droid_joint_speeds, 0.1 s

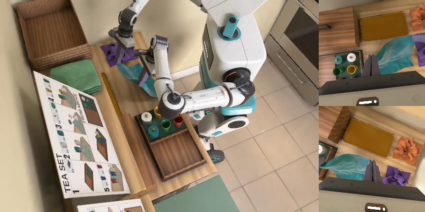R joints 111 29 -109 90 99 -64 26, 569 -93 187, 29 18 -94, 55 -84 0, 2. L joints 101 19 -91 109 -100 96 -71, 457 57 191, 36 13 -93, 34 -94 0, 2. Torso joints 288. Base. Camera 435 778 1230, -5 -49 -87, -100 6 3

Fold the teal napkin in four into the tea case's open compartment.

[0.18, 0.20, 0.03, 0.27, -0.24, 0.09, 0.47, 0.98, 0.20, -0.03, 0.00, -0.06, -0.12, 0.09, -0.15, 0.98, 0.000, 0.000, 0.000, 0.00]
